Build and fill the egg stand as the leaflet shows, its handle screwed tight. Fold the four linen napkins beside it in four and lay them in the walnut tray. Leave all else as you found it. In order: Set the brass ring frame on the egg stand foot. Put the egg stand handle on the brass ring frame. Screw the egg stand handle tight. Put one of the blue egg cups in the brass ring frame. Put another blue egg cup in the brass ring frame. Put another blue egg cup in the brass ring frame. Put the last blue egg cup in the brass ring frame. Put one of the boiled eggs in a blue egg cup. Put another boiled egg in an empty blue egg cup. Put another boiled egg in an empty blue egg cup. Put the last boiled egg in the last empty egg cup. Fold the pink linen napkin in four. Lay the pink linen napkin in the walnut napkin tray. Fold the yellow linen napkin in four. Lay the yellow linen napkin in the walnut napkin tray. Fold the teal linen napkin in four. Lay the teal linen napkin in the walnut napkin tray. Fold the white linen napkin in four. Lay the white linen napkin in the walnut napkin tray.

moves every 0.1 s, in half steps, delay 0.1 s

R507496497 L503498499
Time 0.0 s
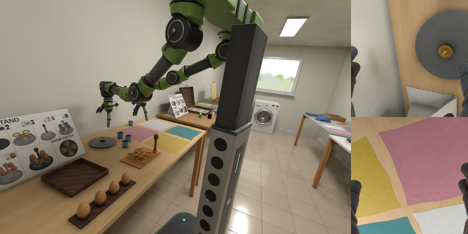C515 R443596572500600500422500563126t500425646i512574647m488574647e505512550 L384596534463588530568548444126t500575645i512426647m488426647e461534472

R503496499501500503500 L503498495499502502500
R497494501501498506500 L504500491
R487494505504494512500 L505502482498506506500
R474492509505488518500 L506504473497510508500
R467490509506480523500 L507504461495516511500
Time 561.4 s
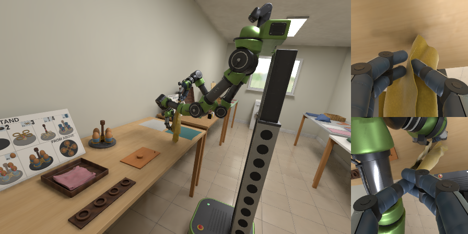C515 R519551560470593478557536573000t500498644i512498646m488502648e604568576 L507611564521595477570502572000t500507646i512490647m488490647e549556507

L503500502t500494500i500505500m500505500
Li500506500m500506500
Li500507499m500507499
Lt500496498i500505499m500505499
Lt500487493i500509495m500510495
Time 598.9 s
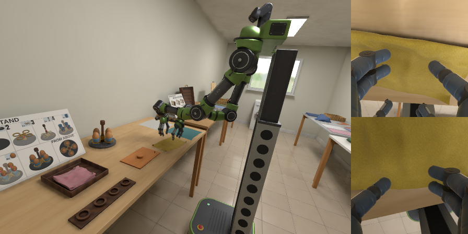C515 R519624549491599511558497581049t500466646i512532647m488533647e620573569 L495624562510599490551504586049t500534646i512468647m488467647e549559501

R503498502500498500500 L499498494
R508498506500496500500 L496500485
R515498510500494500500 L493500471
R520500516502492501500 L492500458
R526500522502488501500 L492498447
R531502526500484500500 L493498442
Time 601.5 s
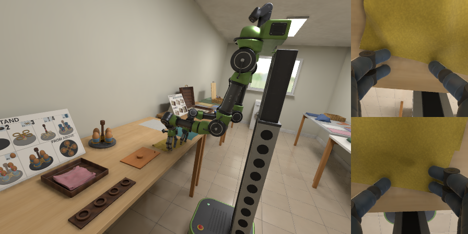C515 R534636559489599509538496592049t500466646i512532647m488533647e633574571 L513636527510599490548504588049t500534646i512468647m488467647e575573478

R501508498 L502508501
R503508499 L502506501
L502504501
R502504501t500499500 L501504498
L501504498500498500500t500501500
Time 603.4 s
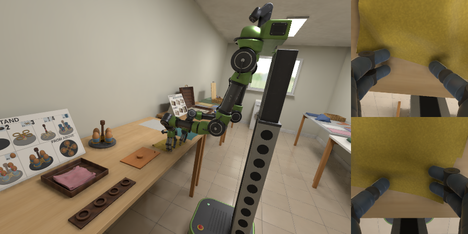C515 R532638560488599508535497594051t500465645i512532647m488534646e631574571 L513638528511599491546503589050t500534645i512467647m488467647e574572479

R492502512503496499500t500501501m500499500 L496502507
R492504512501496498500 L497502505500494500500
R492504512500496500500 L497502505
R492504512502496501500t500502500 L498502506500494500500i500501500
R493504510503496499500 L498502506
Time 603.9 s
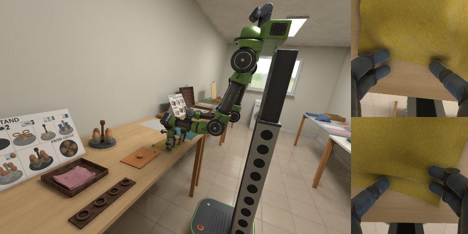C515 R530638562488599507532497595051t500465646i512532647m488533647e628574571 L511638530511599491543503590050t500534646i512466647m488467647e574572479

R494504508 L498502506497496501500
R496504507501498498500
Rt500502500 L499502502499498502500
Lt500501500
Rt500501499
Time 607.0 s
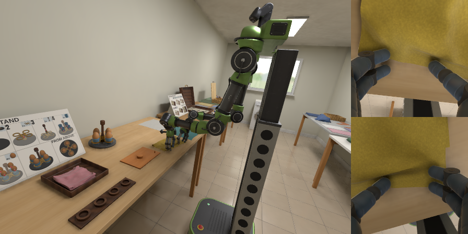C515 R531638562491599511565498576049t500466645i512532647m488533646e634574571 L511638531512599493541502591050t500534646i512467646m488467647e573572480

R497506501500498500500
R495506504500494500500 L500506500
R494506506500492500500t500497500 L499506502498498499500
R490506508500490500500 L498506503498496499500t500501500
R489506509500490500500 L497506505t500501500
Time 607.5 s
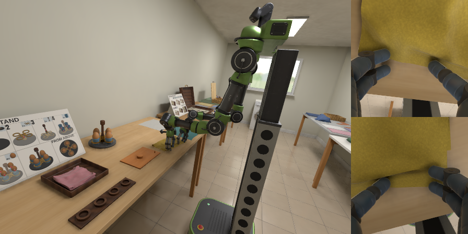C515 R531638563491599510563498578050t500465646i512532647m488533647e633574571 L511638531512599493539502592049t500534646i512467646m488467647e573572480

R489506509500490500500 L495506504500494500500
R488504511500488500500m500501500 L495506504t500501500i500500501
R488504511502488501500t500500501 L497506505500494500500
R488504511502486501500 L496506507
R488506511500488500500t500501501 L496506507500496500500t500501500
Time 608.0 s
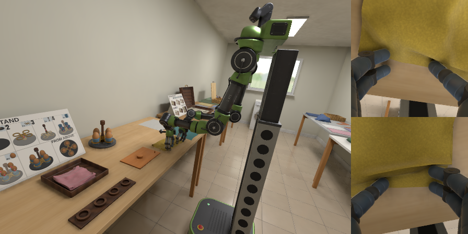C515 R528638564490599510556498583051t500464646i512532647m488533646e630574571 L510638532512599493536502593050t500534646i512467647m488467647e572572480

R488506511500488500500t500501500 L497506505500496500500
R488506511500488500500t500501500 L497506505500494500500
R486506510502488501500 L497506505501494498500
R488506511503488499500t500501500m500501501 L497506505
R488506511501488498500 L497506505501496498500i500501501
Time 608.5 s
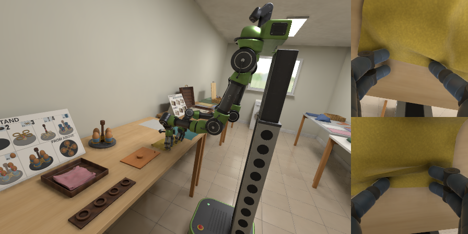C515 R525638566488599509549498587050t500465646i512532647m488533646e626573572 L508638534512599493532503595050t500534645i512466647m488467647e571572481

R489506509501490498500t500501500 L498506503
R490506508500492500500 L498506503500496500500
R493506507500494500500 Li500502501
L501506503
R498506503500496500500
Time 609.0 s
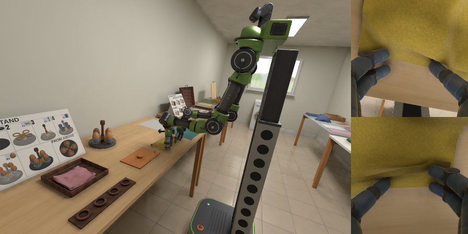C515 R523638568489599508543498590049t500466646i512532647m488533647e623573572 L508638534512599493530503595051t500534645i512466647m488467647e571571481

Li500502500
hold
Li500503500
L501506498
hold
Li500503500
R503504499
R506504499502502501500 L504506498
R511504495502504501500 L507506497501502498500
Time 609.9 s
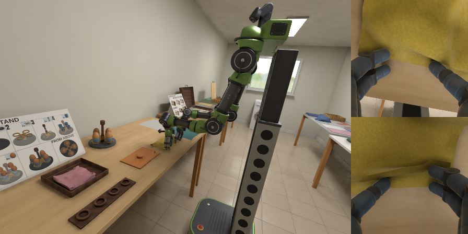C515 R523638568489599508542498591049t500466645i512532647m488533647e622573572 L508638534512599493530503595050t500534645i512467647m488467647e571571481

R514504493500506500500 L509506494
R519504489500506500500 L512506493500504500500
R522504488500506500500 L514506490
R523504487500506500500t500499500 L514506490500504500500
R523504487500506500500 L515504488499504497500
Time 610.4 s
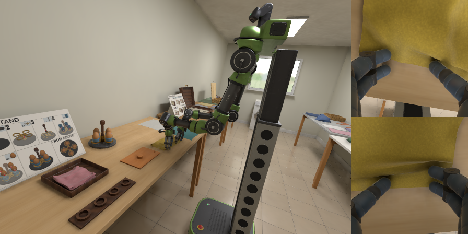C515 R525638566489599509546497589049t500466646i512532647m488533647e626573572 L508638534512599493532503595050t500535645i512468646m488467647e572572480

R523504487500508500500 L514504490499504497500t500499500
R522504486500508500500 L514504490499504497500i500499500
R521504487500508500500 L513504492500504500500i500498500
R521504487498506499500 L511504491500504500500i500497501
R521504487498506499500m500499500 L511504491
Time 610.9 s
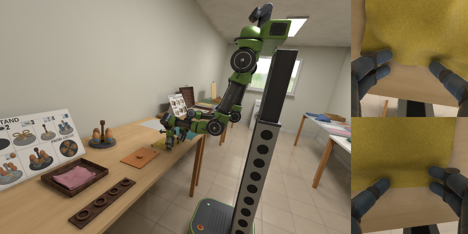C515 R529638564489599510550497586050t500466645i512532647m488534647e630574571 L510638532512599493534502594048t500534645i512470646m488467647e574572479

R517504490 L510504492498504499500i500497501
R513504492500504500500 L509504494t500500501i500496501
L508504496
R507504497 Li500496501
L505506496
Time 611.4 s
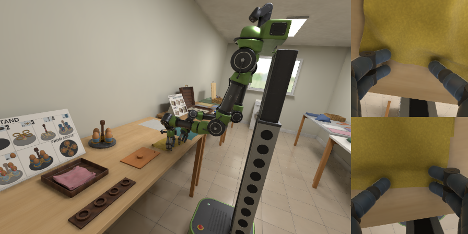C515 R532638562490599510553497585050t500466645i512532647m488533647e633574571 L512638531512599493536502593049t500534646i512468647m488467647e575572479

hold
hold
R503502499 L504502498
R503498499t500504500i500496500m500496500 L504498498t500495500i500503500m500504500
R504492501500498500500t500510500i500495500m500495500 L501494496502504501500t500494500i500505500m500505500
R503488502500496500500t500507500i500495500m500495500 L497490493502506504500m500505500
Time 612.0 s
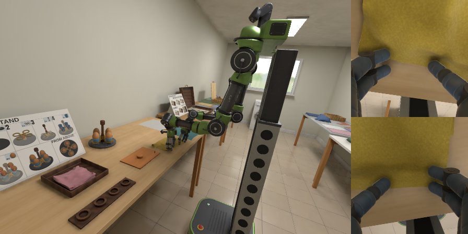C515 R532638562490599510553497585047t500467645i512531647m488531647e633574571 L512638531512599493537502593047t500532646i512467647m488469647e575572479

R503488507500492500500t500505500i500495500m500495500 L492490490506514509500t500494500i500506500m500505500
R502490511500490500500t500503500i500495500m500495500 L490492486508520513500i500506500m500505500
R503494514500486500500t500501500i500499500m500499500 L487496484512526518500t500498500i500502500m500501500
R504498515500484500500t500510497i500493498m500493498 L483498482513528521500t500490497i500508498m500507498
R505500513500484500500t500501500i500498500m500498500 L483498482513528521500t500499500i500502500m500502500
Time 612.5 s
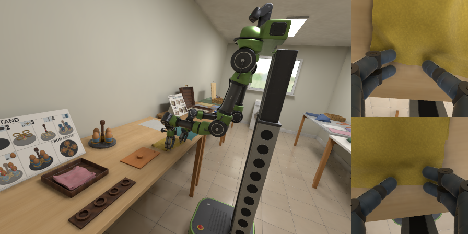C515 R533636564489599509548497588033t500475645i512525647m488525647e634574571 L509636529503600498548500588033t500525646i512475647m488475647e576573477

R504500515502484501500t500506498i500495499m500495499 L485498483510528521500
R504500512502486501500t500497502i500501501m500501501 L487498484508526520500
R505502511500488500500t500497501 L490502486506522516500t500502500
R504506508501492498500 L495506489504516512500
R504510505501494498500 L497508493
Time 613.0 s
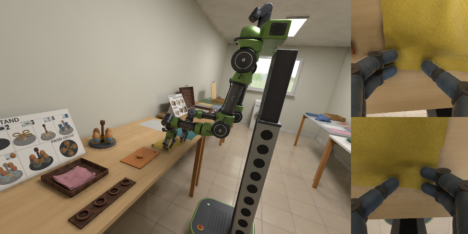C515 R533636566488599508538497592028t500477645i512522647m488523646e633574571 L506636526490599506563502577030t500524646i512477647m488477647e579573475

R502510501 L499510497502504504500
R502508501 L498508499
R502506501 L501506498
R503504499 L501504498
hold
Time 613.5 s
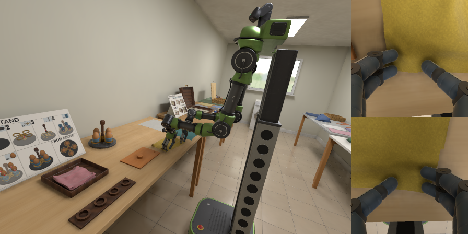C515 R533638567488599508536496593030t500476645i512523647m488523647e632574571 L505638525488599507565503576030t500524645i512477647m488477646e580573475

hold
R503504499500500500500 L503504502494502506500t500497500i500503500m500503500
L505502503489504509500t500492498i500507498m500505499
L504500505488508511500t500484495i500513496m500512497
L502500504489514509500t500479492i500517494m500516495
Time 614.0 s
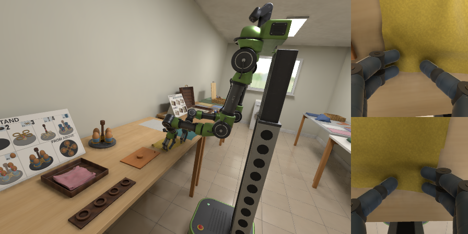C515 R534638567488599508536497593030t500476645i512523647m488523646e632574571 L505638525485599504566507574022t500520644i512481646m488480646e580573475

L501498506494518506500t500487495i500511497m500512497
L499498504499518502500t500511504i500492503m500493502
L501502503504514493500m500488504
Rt500500501 L500502500509508490500
L498502499508504491500t500506502
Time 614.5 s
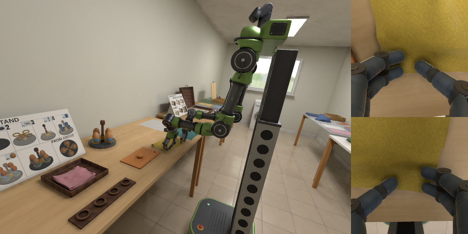C515 R534638567488599508536497593030t500476645i512523647m488523646e632574571 L505638526484599504574510566017t500517644i512483646m488483646e580573476

L501504498t500505502
hold
Lt500505502
R502500501500500500500 L502500501
Rm500499500 Lt500505502
Rt500499500 Lt500505502
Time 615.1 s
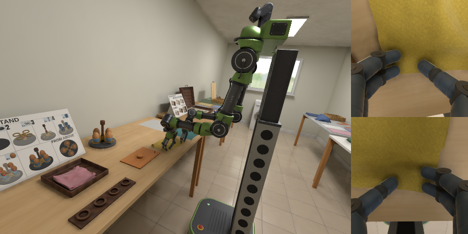C515 R533638567488599508536497593029t500476646i512523647m488523647e632574571 L505638526487599507575505566022t500520645i512481646m488480646e578573476

hold
Lt500505501
R501500498 L503502499
Lt500504501
L503504499501500498500
R504502498m500501500 L502504497503500495500
R504504498 L502506497t500502501
hold
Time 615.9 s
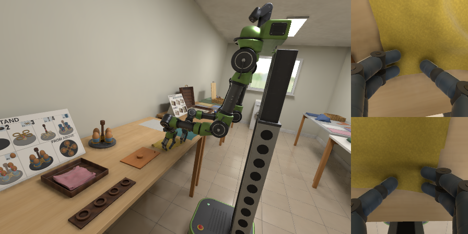C515 R533638567488599508536497593029t500476646i512523647m488523647e632574571 L505638526488599508575504566025t500522646i512480646m488480647e577573476

R503504499t500499500
Lt500501500
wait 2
R503504499
R503504499498502499500t500504500i500495500m500496500 L504504501498498499500t500495500i500505500m500505500
R502504497498504499500 L506504502498494499500
R502504494499508497500t500504500i500495500 L508504503498488499500t500495500
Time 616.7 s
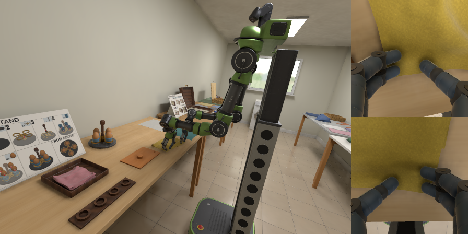C515 R534638567488599508536497593027t500477645i512521647m488522646e632574571 L505638526489599509575502566022t500521646i512482646m488481646e577573476

R500504493499510497500t500504500i500495500m500496501 L509504504497482498500t500495500i500505500m500505500
R498504492499514497500t500504500i500495500 L509504504497478498500t500495500i500505500m500504500
R498504492499514497500t500504501i500495500m500496501 L511504505497478498500t500495500m500504500
R498504492501514496500t500504500i500495500m500496500 L511504505497478498500t500495500i500505500m500505500
R498504489501514496500t500505500i500495500m500495500 L510504507498478496500t500495500i500505500
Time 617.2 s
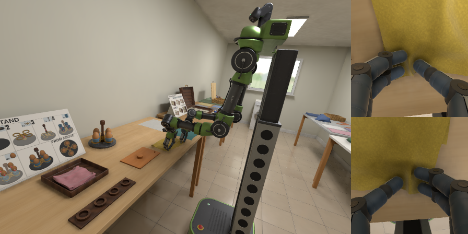C515 R533638565491599508544497590014t500484645i512514647m488517646e632574571 L506638527490599505566503575008t500513645i512489646m488487646e578573476

R497504491501516496500t500505500i500495500m500495500 L508504506498478496500t500496500i500505500m500504500
R497504491501516496500i500494500 L507504504497482498500t500496500i500505500m500504500
R497504493501514496500t500504501i500494500m500496501 Lt500496500i500505500m500504500
R497504493502512497500t500504501i500494500m500496501 Lt500496500i500505500m500504500
R498504496501508498500t500504500i500494499m500496500 L503504499500498500500t500496500i500505499m500505500
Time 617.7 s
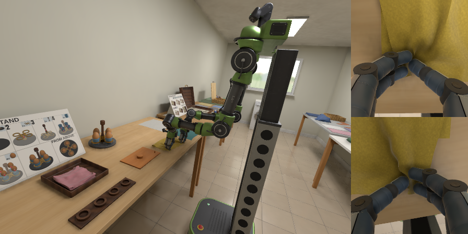C515 R532638563495599509553495585000t500491645i512506647m488511647e630574571 L507638528491600502557504582000t500507645i512495647m488492647e580573476

R499504497t500505500i500494499m500495500 L503504499t500499500i500505499m500505500
Rt500505500m500494500 Lt500500499m500506500
Rt500501500i500497499 Lt500500499m500507499
Rt500502499i500496498m500498499 Lt500498499i500503499m500502499
Rt500511495i500488495m500491496 Lt500489495i500508496m500507496
